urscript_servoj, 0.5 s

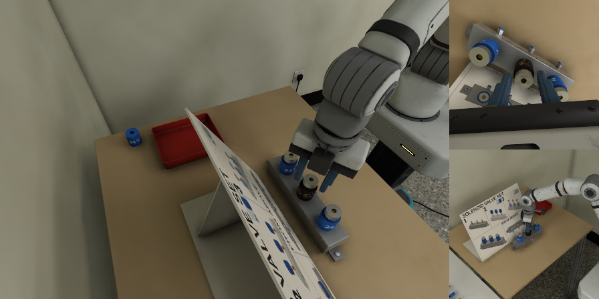R joints -15 26 98 0 55 -18, 578 139 96, 0 0 -100, -54 84 0, 40. Torso joints 408. Base. Camera 854 316 514, -28 -58 -76, -90 43 1
servoj([-0.2636, 0.4598, 1.7180, -0.0045, 0.9649, -0.3100])
rq_move(163)
set_torso([0.408])
set_base([0.000, 0.000, 0.0000])

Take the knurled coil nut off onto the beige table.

servoj([-0.2627, 0.4631, 1.7145, -0.0017, 0.9686, 0.8744])
